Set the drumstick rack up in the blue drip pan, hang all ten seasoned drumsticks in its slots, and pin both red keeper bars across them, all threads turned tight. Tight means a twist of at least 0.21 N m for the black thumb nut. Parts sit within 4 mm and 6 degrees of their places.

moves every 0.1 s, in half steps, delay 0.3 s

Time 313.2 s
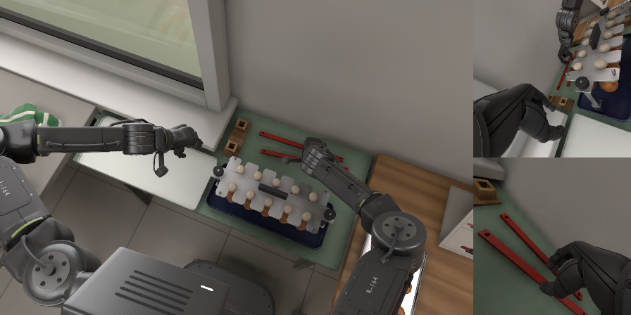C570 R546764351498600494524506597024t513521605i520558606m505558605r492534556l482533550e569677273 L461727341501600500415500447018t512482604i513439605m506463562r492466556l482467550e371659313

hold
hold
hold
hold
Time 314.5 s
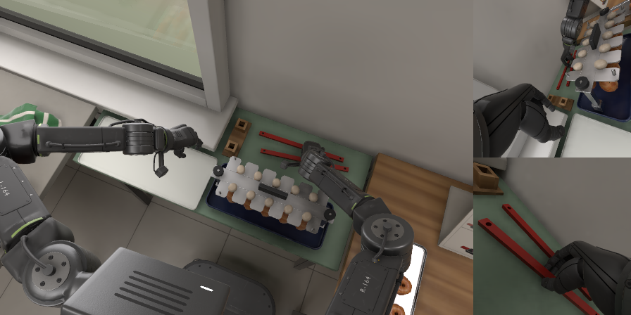C570 R546770351499600496524505597012t513527605i521552606m505552606r492534556l482533550e566683273 L461727341501600500415500447018t512482604i513439605m506463562r492466556l482467550e371659313

Ri499495498
Rl501500498
Rt501509497i499494498r500500498l501500498
Rr500500498l500500498
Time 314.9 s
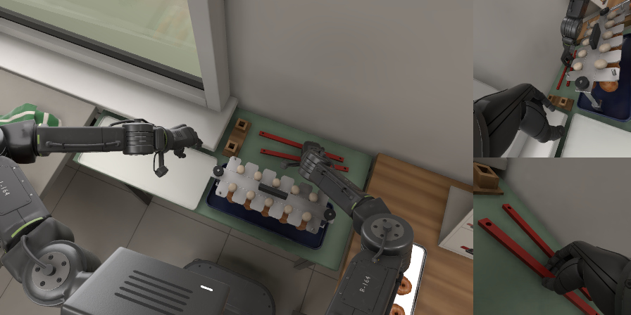C570 R546770351499600496524505597010t513528604i520551606m505551605r492534554l482533549e566683273 L461727341501600500415500447018t512482604i513439605m506463562r492466556l482467550e371659313

hold
Rr500500498l500500498
R501490496
R501472496500502500500
R496442501500504500500r500500498l500501498e518462502
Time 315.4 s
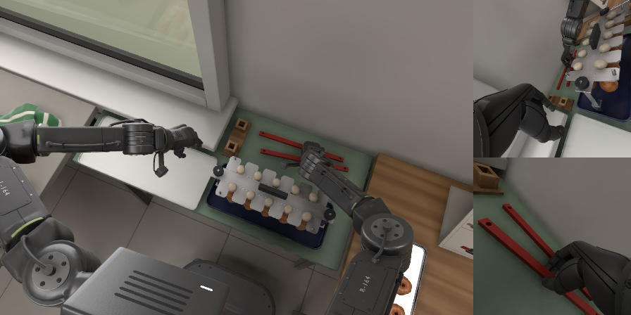C570 R546770351499600496524505597010t513528604i520551605m506551605r492534552l482533546e566683273 L461727341501600500415500447018t512482604i513439605m506463562r492466556l482467550e371659313

R491412505502510499500e521448506
R485388507502514499500e522436508
R482372508502516499500e521432506
R478366503502516499500i499495499m499495498r500501499l500501499e520428504
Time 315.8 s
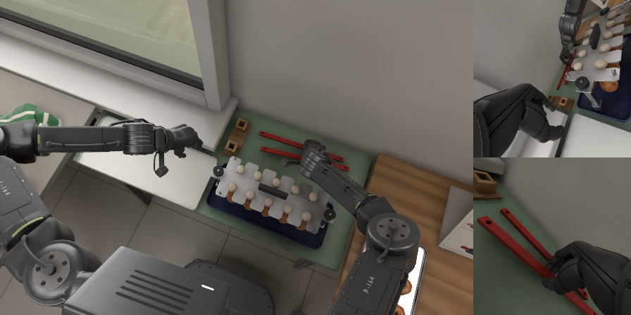C570 R545765351499600496525505597010t513528604i520551605m506551605r492534549l482533544e568681273 L461727341501600500415500447018t512482604i513439605m506463562r492466556l482467550e371659313

R468366494502514499500e515430506
R454376475502512499500e513436502
R439388455e512444498
R427408434m500496498r500501499e509454497
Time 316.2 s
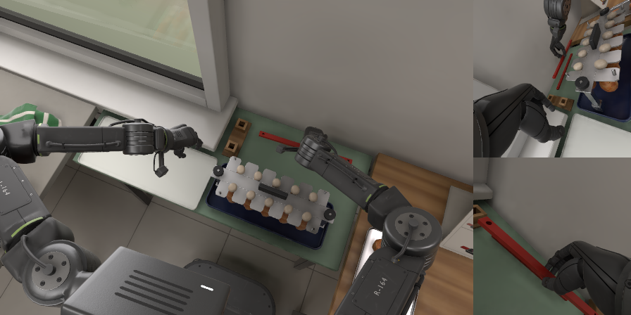C570 R542745353499600497534503594010t513528604i520551606m505551605r492534548l482534543e572669273 L461727341501600500415500447018t512482604i513439605m506463562r492466556l482467550e371659313

R424428414e514460491
R429450397e512460492
R438472384e503448497
R443486376e493432504
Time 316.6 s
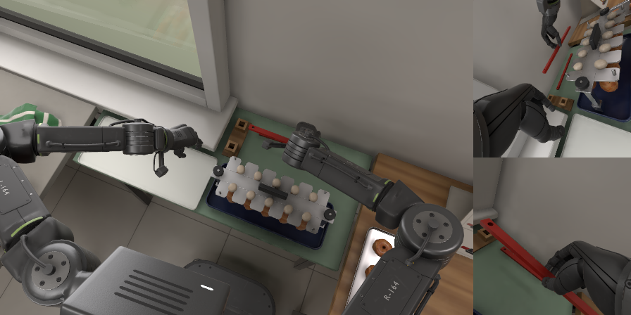C570 R532727346499600499538502593010t513528604i520551606m505551605r492535547l482535543e575659273 L461727341501600500415500447018t512482604i513439605m506463562r492466556l482467550e372658314

R446496371e481424513
R447500368e465422522
R448504370e450424532
R455514386e441440537
